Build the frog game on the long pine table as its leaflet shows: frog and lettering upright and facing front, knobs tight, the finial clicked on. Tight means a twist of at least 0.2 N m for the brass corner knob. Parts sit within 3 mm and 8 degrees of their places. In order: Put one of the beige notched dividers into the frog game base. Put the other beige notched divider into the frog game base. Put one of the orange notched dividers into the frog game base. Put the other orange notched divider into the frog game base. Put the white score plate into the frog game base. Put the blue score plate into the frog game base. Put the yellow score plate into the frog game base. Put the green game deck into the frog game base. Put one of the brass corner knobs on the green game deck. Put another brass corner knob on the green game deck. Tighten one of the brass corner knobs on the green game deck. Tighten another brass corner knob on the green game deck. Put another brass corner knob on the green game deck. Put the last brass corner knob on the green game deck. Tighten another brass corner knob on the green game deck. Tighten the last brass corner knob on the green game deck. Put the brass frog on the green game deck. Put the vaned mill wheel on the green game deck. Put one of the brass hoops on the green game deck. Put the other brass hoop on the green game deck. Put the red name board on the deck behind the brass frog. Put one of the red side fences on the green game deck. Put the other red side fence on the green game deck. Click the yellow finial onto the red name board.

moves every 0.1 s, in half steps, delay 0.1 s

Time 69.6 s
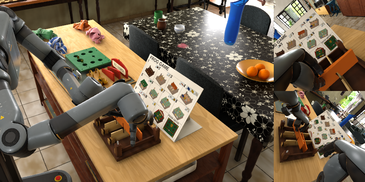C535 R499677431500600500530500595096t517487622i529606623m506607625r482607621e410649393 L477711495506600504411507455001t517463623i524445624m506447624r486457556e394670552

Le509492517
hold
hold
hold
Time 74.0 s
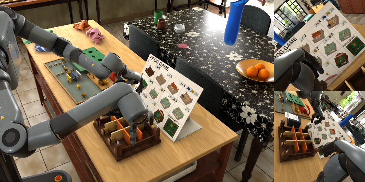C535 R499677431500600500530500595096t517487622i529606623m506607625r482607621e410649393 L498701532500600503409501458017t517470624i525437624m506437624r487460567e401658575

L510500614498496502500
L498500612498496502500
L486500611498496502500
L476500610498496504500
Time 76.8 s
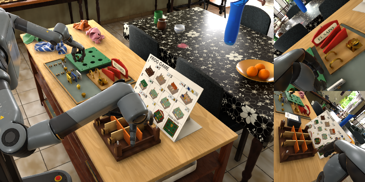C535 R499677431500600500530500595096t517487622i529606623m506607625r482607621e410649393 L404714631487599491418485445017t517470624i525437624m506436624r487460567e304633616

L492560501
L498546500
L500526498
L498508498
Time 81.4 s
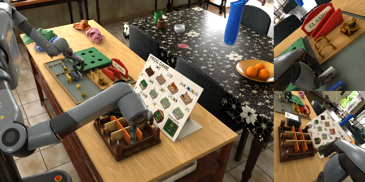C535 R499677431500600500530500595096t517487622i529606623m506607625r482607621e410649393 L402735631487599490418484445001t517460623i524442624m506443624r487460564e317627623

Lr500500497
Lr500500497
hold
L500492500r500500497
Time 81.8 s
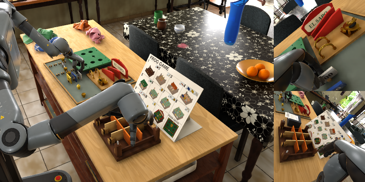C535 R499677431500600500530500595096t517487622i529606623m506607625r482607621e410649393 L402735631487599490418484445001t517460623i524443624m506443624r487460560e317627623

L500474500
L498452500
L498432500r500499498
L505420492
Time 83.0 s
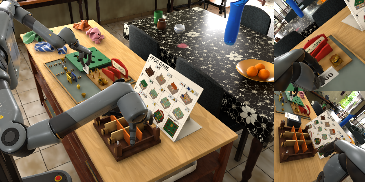C535 R499677431500600500530500595096t517487622i529606623m506607625r482607621e410649393 L423709604489599493417487446001t517460623i524442624m506443624r486457556e326632624

L568498415502502498500
L564500415502502496500e575580481
L562500413502502496500e580570474
L560500412e582566466
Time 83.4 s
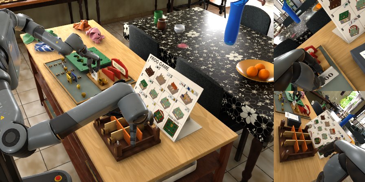C535 R499677431500600500531500595096t517487622i529606623m506607625r482607621e410649393 L436708587491599494416489447001t517460623i524442624m506443624r486457556e338647621

L556500410502502496500e581558460
L552500406e579550456
L548500404502500496500e579542452
L543500403
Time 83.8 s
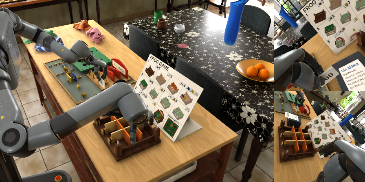C535 R499677431500600500530500595096t517487622i529606623m506607625r482607621e410649393 L449708567493600496415492448001t517460623i524442624m506443624r486457556e356660613

L541500403500502496500
L537500401502502496500
L533500399502502496500e568518437
L529498398e564512435
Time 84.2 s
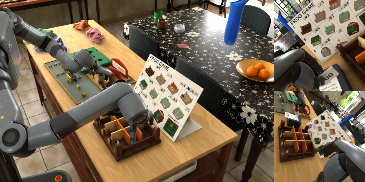C535 R499677431500600500530500595096t517487622i529606623m506607625r482607621e410649393 L458708542496600498414495448001t517460623i524442624m506443624r486457556e376668596

L525498398500502498500e557510430
L519500396502502496500e553508426
L515500395t502484494i499511496e549504422
L515500395502502496500e544500419
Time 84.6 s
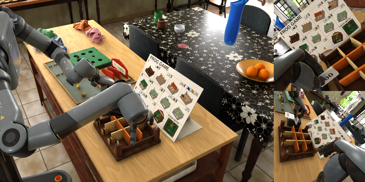C535 R499677431500600500530500595096t517487622i529606623m506607625r482607621e410649393 L463708519498600499414497449001t517460623i524443624m506443624r486457556e388670579

L513500395e540496417
L513498395500502496500e536492415
L513498395e532486412
L511500395500502498500e534472415
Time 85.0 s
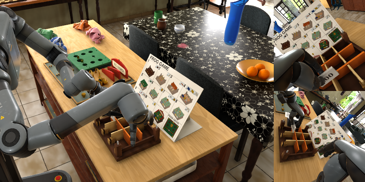C535 R499677431500600500530500595096t517487622i529606623m506607625r482607621e410649393 L465708498500600500413500450001t517460623i524443624m506443624r486457556e394669565

L511502395502502496500e545452421
L512516407e541446429
L509536427e528456438
L505548454e515470455
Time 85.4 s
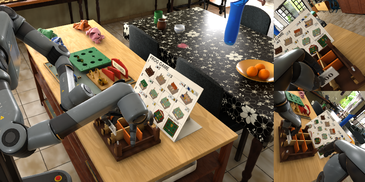C535 R499677431500600500531500595096t517487622i529606623m506607625r482607621e410649393 L468712475502600502413502451001t517460623i524443624m506443624r486457556e404657543

L503548480498502498500e508482475
L500536496e505490492
L500516502
hold
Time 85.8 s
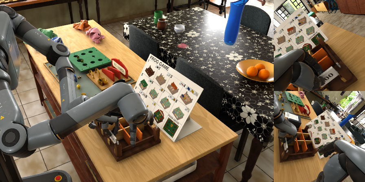C535 R499677431500600500530500595096t517487622i529606623m506607625r482607621e410649393 L468720472503600501413503451001t517460623i524443624m506443624r486457556e405655540

hold
hold
hold
L498508500498502502500
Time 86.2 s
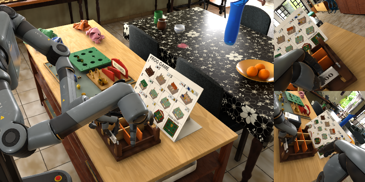C535 R499677431500600500530500595096t517487622i529606623m506607625r482607621e410649393 L468720472503600501413503452001t517460623i524443624m506443624r486457556e405655540

L498516500496504504500e504496506
L500512502496504504500
L500502502
hold
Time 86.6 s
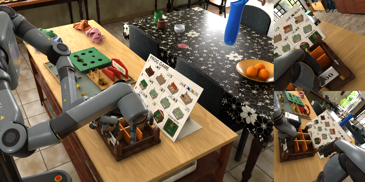C535 R499677431500600500530500595096t517487622i529606623m506607625r482607621e410649393 L468722472500600499411499454001t517460623i524443624m506443624r486457556e405654541

hold
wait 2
L500504498
L500506498e504492498
L500508500e506488500
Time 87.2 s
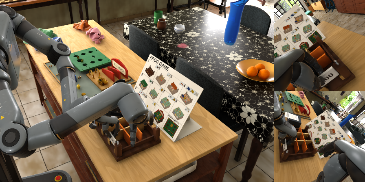C535 R499677431500600500530500595096t517487622i529606623m506607625r482607621e410649393 L468723472500600499411499454001t517460623i524443624m506443624r486457556e406654541

L500508502e506490500
L500506500e502494500
L500504500500502500500
hold
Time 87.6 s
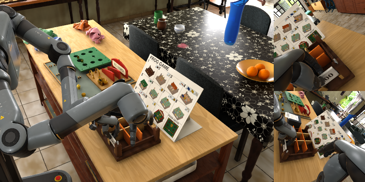C535 R499677431500600500530500595096t517487622i529606623m506607625r482607621e410649393 L468724472500600499411500454001t517460623i524443624m506443624r486457556e406652541

L500500500
hold
L500502500t503485495
L500512500e502494496
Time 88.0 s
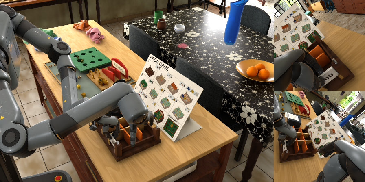C535 R499677431500600500530500595096t517487622i529606623m506607625r482607621e410649393 L468724472500600499411500454001t517460623i524443624m506443624r486457556e406652540

L500524498498500498500e504490494
L502528498e499498492
L502526500498500500500e495506492
L500516498e494506494
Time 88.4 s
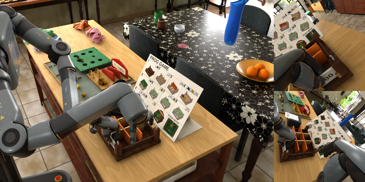C535 R499677431500600500530500595096t517487622i529606623m506607625r482607621e410649393 L468729472501600498411500454001t517460623i524443624m506443624r486457556e407652539

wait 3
Lt502488496i499508497m500506498
L500500498t501496499i500503499m500502499
L500498498t500501500i500499500m500499500
L500496498t500501500i500499500
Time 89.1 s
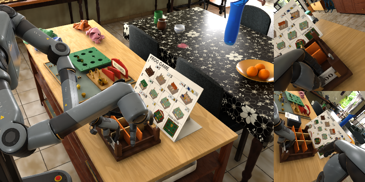C535 R499677431500600500530500595096t517487622i529606623m506607625r482607621e410649393 L468730472501600498411500454002t517461623i524443624m506443624r486457556e406652539

L500484498t500502500i500498500m500498500
L500470502t500502500i500498500m500497500
L499454508t500507500i501495500m500494500r500501502e518476527
L495444520r500501505e525468542
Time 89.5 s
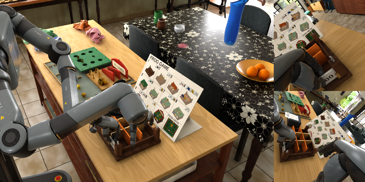C535 R499677431500600500531500595096t517487622i529606623m506607625r482607621e410649393 L468726472501600498411499454007t517464624i525440625m506440624r486457556e408649542

L490460555m500498501r500501505e521478571
L486482587500498500500m500500501r500501505e511490595
L483494603r500501505e499494606
L481500608500498502500r500501505e491494603
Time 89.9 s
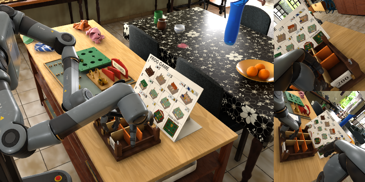C535 R499677431500600500531500595096t517487622i529606623m506607625r482607621e410649393 L466718485501600497411500454017t517470624i525436625m506437625r487459562e411646561

L481502608e485490599
L481502606500498502500e479488596
L481502606m500499500e472486592
L481502604502498502500e468484584
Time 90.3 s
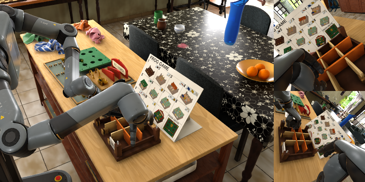C535 R499677431500600500530500595096t517487622i529606623m506607625r482607621e410649393 L463718506501600497412499453017t517470624i525436625m506437625r487459566e408644578

L479500606502496502500e462480583
L477500604e457476579
L473500602500498502500e451474576
L467500599e445474572
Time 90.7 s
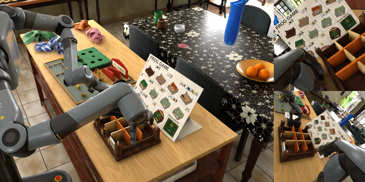C535 R499677431500600500530500595096t517487622i529606623m506607625r482607621e410649393 L458718532500600497413499451017t517470624i525436625m506436625r487459566e397638601

L463500597500498502500e440474566
L461500597e434472563
L457500597502498502500e432468557
L452502596502496502500e429466551
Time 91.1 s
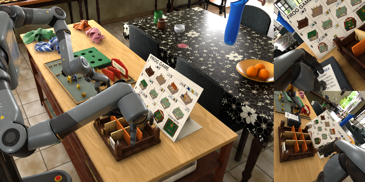C535 R499677431500600500530500595096t517487622i529606623m506607625r482607621e410649393 L450718554499600497414498450017t517470624i525436625m506436625r487459566e383632615

L450500592e425466545
L446500590e417464542
L442500586500498502500e418462534
L438500585e418460526
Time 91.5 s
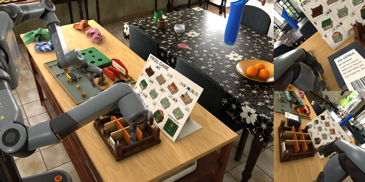C535 R499677431500600500530500595096t517487622i529606623m506607625r482607621e410649393 L438718574498600498414497448017t517470624i525436625m506436625r487459566e365624625

L434500583500498500500e415456520
L431500581500498500500
L431500579500496502500
L429500577
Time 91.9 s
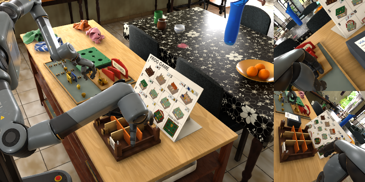C535 R499677431500600500530500595096t517487622i529606623m506607625r482607621e410649393 L424718593498600498415497447017t517470624i525436625m506436625r487459566e346614628

L429500577
L429500577500498502500
L429502577
L431504577500498500500
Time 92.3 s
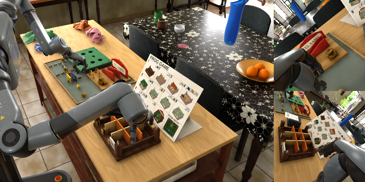C535 R499677431500600500530500595096t517487622i529606623m506607625r482607621e410649393 L408718610497600498416496445017t517470624i525436625m506436625r487459566e331604625

L439518568500498500500
L450536554
L470546532500498502500
L489544513
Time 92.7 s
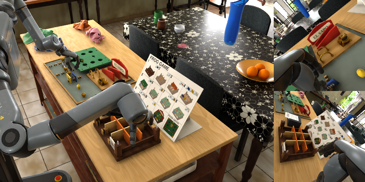C535 R499677431500600500530500595096t517487622i529606623m506607625r482607621e410649393 L396724623497600498417496444017t517470624i525436625m506436625r487459566e328603624

L498526502
hold
hold
hold
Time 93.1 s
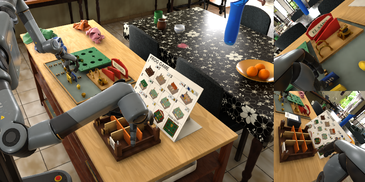C535 R499677431500600500530500595096t517487622i529606623m506607625r482607621e410649393 L395728624496600498417496444017t517470624i525436625m506436625r487459566e329605625

L502512502500498500500
L504526504
L504530502502498498500
L502526500e521516507
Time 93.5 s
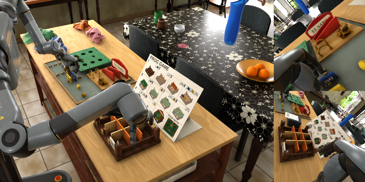C535 R499677431500600500530500595096t517487622i529606623m506607625r482607621e410649393 L396732624497600498418496443017t517470624i525436625m506436625r487459566e331609626

L498514498500500500500e514508503
L500502500
hold
hold
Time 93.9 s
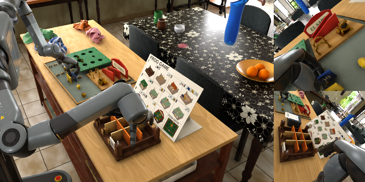C535 R499677431500600500530500595096t517487622i529606623m506607625r482607621e410649393 L396735624497600498418497443017t517470624i525436625m506436625r487459566e333610627

Lt500497500i500503500m500503500
Lt500494500i500505500m500506500
hold
L500500500t500495500i500505500m500506500
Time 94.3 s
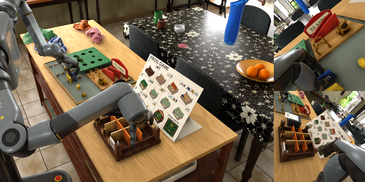C535 R499677431500600500530500595096t517487622i529606623m506607625r482607621e410649393 L396735624497600498418497443008t517465624i525440625m506441625r487459566e333610627

Lt500495500i500505500m500506500
Lt500495500i500505500m500506500
Lt500500499m500501499
Lt501492497i500503498m500504497
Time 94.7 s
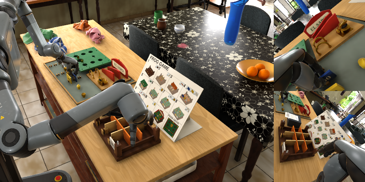C535 R499677431500600500530500595096t517487622i529606623m506607625r482607621e410649393 L396734624497600499418497443003t516464624i524444625m506445626r487459566e333610627

Lt502484494i500506497m500507496r500500497
Lt503478491i499508496m500510495
Lt502480492r500500497
Li499510497r500500497
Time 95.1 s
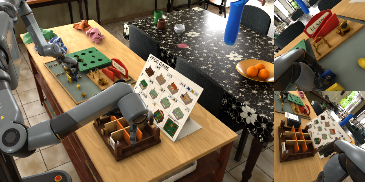C535 R499677431500600500530500595096t517487622i529606623m506607625r482607621e410649393 L396735624497600498418497443001t517461623i524444624m506445625r487459563e333610627

Lt502482493i499510496
Lr500500497
hold
L500498500r500500497
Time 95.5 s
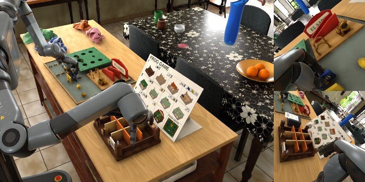C535 R499677431500600500530500595096t517487622i529606623m506607625r482607621e410649393 L396735624497600499418497443001t517462623i524444624m506445625r487459560e333610627

L500482500
L500462500
L498440500r500499498
L500422498
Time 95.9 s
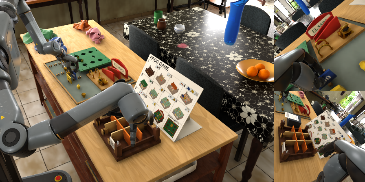C535 R499677431500600500530500595096t517487622i529606623m506607625r482607621e410649393 L396727624497600498418497443001t517462623i524444624m506445625r487459558e329604625

L502408500
L508400499
L530404498
L554416496
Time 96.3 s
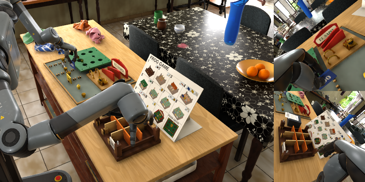C535 R499677431500600500530500595096t517487622i529606623m506607625r482607621e410649393 L399706624497600498418497443001t517462623i524444624m506445625r487458557e319592618

L578440495
L596462493500502500500
L606482493
L605492489
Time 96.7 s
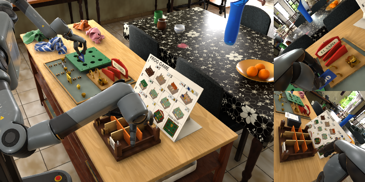C535 R499677431500600500530500595096t517487622i529606623m506607625r482607621e410649393 L416696623497600498417496444001t517462623i524444624m506445625r487458557e322593620

L605496479502500498500
L600498465
L592498445502502498500e585538514
L582500432
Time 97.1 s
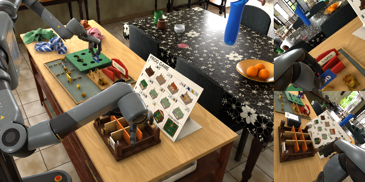C535 R499677431500600500530500595096t517487622i529606623m506607625r482607621e410649393 L440696614497600498417497444001t517462623i524444624m506445625r487458557e343606627

L571500419504502498500
L558500410502502496500
L548498404502502496500
L539500401502502498500
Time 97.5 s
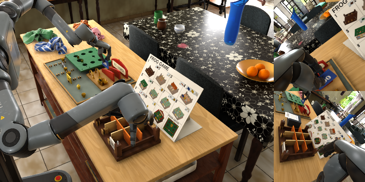C535 R499677431500600500530500595096t517487622i529606623m506607625r482607621e410649393 L454696595499600500416499446001t517462623i524444624m506445625r487458557e361614626

L531500398502504498500e571528481
L527500396e572526475
L523500396500502498500e572530469
L521500394500502498500e572532463
